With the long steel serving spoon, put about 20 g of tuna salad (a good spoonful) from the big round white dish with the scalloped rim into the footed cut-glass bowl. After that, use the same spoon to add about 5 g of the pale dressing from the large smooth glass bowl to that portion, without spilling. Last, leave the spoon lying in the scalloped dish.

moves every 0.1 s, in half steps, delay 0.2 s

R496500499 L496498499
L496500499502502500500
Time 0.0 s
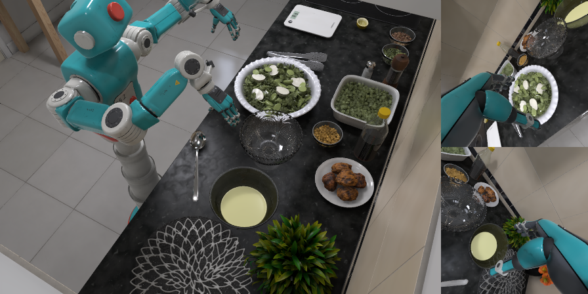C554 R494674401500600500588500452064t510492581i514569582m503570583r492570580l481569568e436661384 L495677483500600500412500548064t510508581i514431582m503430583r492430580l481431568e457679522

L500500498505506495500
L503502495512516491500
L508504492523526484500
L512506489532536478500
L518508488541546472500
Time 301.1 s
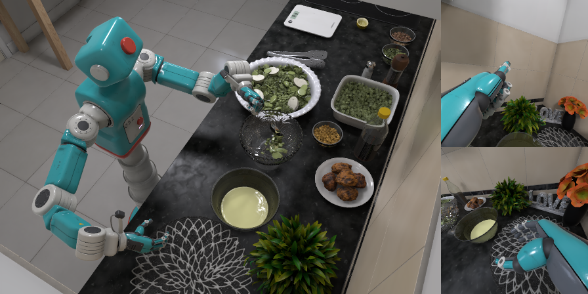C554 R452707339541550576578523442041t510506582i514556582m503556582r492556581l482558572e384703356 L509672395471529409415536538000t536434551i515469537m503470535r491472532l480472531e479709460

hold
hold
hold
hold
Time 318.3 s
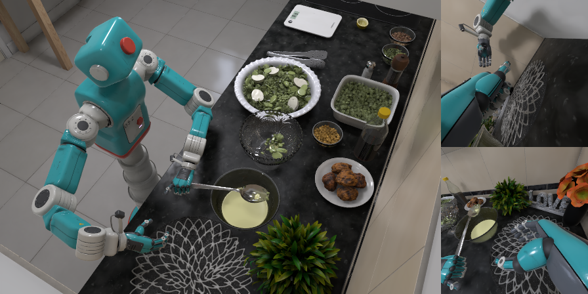C554 R452707339541550576578523442041t510506582i514556582m503556582r492556581l482558572e384703356 L459740376492584446534553577000t536434551i515469537m503470535r492472532l480472531e471729461

hold
hold
hold
hold
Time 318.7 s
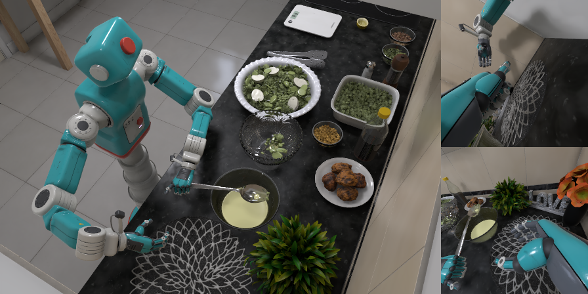C554 R452707339541550576578523442041t510506582i514556582m503556582r492556581l482558572e384703356 L459740376492584446534553577000t536434551i515469537m503470535r492472532l480472531e471729461

hold
hold
hold
hold
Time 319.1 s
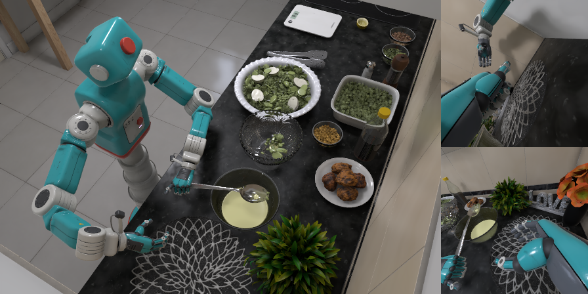C554 R452707339541550576578523442041t510506582i514556582m503556582r492556581l482558572e384703356 L459740376492584446534553577000t536434551i515469537m503470535r492472532l480472531e471729461

hold
hold
hold
hold
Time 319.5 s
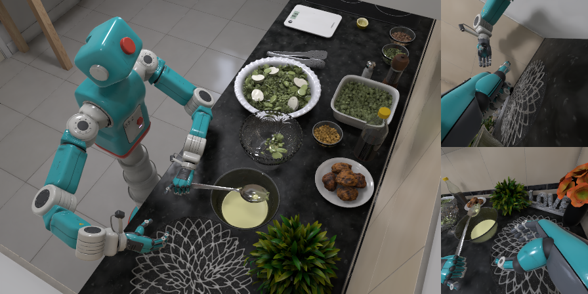C554 R452707339541550576578523442041t510506582i514556582m503556582r492556581l482558572e384703356 L459740376492584446534553577000t536434551i515469537m503470535r492472532l480472531e471729461

hold
hold
hold
hold
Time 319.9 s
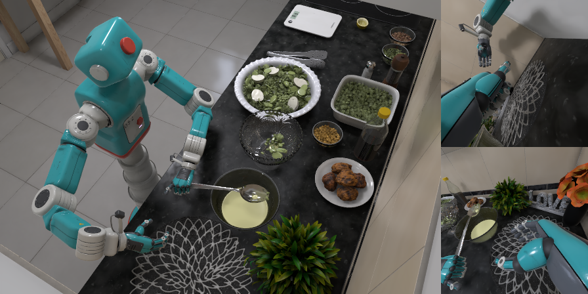C554 R452707339541550576578523442041t510506582i514556582m503556582r492556581l482558572e384703356 L459740376492584446534553577000t536434551i515469537m503470535r492472532l480472531e471729461

hold
hold
hold
hold
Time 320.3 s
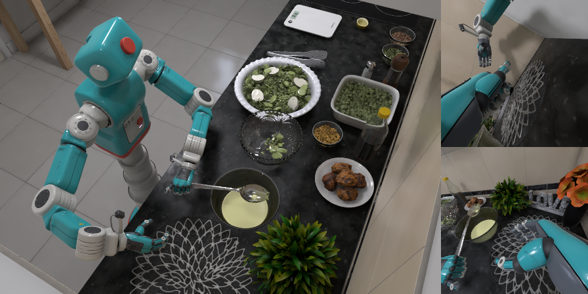C554 R452707339541550576578523442041t510506582i514556582m503556582r492556581l482558572e384703356 L459740376492584446534553577000t536434551i515469537m503470535r492472532l480472531e471729461

hold
hold
hold
hold
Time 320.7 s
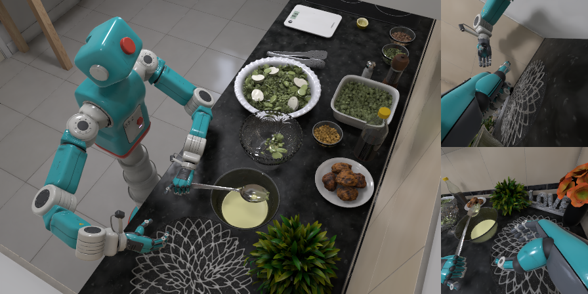C554 R452707339541550576578523442041t510506582i514556582m503556582r492556581l482558572e384703356 L459740376492584446534553577000t536434551i515469537m503470535r492472532l480472531e471729461

hold
hold
hold
hold
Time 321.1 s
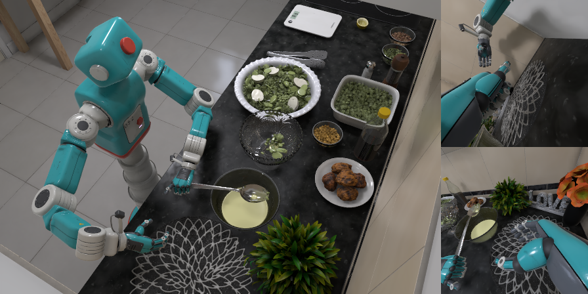C554 R452707339541550576578523442041t510506582i514556582m503556582r492556581l482558572e384703356 L459740376492584446534553577000t536434551i515469537m503470535r492472532l480472531e471729461

hold
hold
hold
hold
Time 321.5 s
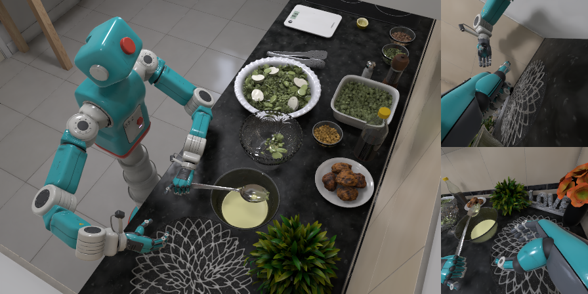C554 R452707339541550576578523442041t510506582i514556582m503556582r492556581l482558572e384703356 L459740376492584446534553577000t536434551i515469537m503470535r492472532l480472531e471729461

hold
L490476509505498523500
L485454514509498549500
L490450510512500561500
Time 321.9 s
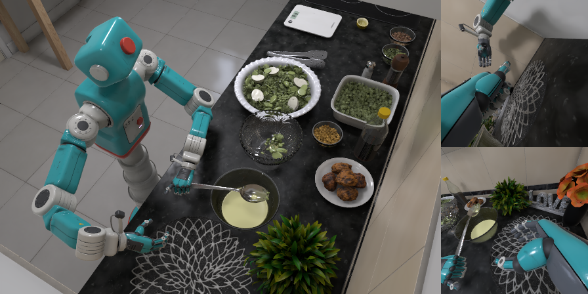C554 R452707339541550576578523442041t510506582i514556582m503556582r492556581l482558572e384703356 L458740376490584446533554578000t536434551i515469537m503470535r492472532l480472531e471729461

L499462506511500559500
L507482503506500546500
L509500502503500530500
L505510503501500514500
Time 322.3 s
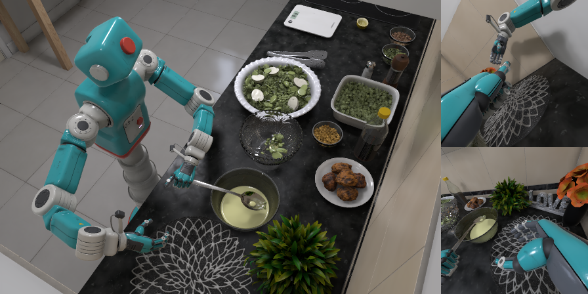C554 R452707339541550576578523442041t510506582i514556582m503556582r492556581l482558572e384703356 L457731377457577453510556582000t536434551i515469537m503470535r492472532l480472531e471728460

L501512504
L498508502
hold
hold
